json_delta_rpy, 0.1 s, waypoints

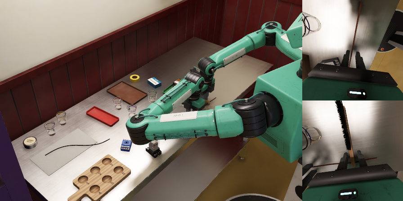R 527 46 12, 0 0 -100, 29 -96 0, 30. L 452 187 14, -1 1 -100, -96 -28 0, 20. Base. Camera -481 1002 1038, 68 -43 -60, -53 -85 0

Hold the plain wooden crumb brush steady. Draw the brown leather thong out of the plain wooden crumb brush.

{"right": {"position": {"x": 0.0, "y": 0.0, "z": 0.5}, "grip": 0.00}, "left": {"position": {"x": 0.2, "y": -0.2, "z": 1.0}, "rotation": {"roll": 0.1, "pitch": -0.3, "yaw": 0.0}}, "base": {"forward": 0.3, "left": 0.4, "turn_left": 0.0}}
